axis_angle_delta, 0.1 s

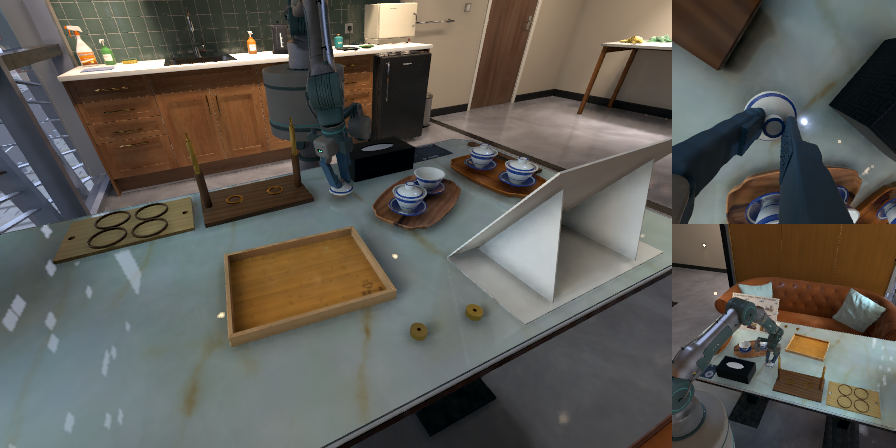R 556 -338 795, 0 22 -98, -1 98 22, 24. Base. Camera 1117 -914 1187, -60 57 -56, 71 71 -3

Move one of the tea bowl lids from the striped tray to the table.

position: -0.1 -0.1 -1.8; rotation: -0.93 0.37 0.09 0.4; gripper: 0.0
base: 0.0 0.0 0.0
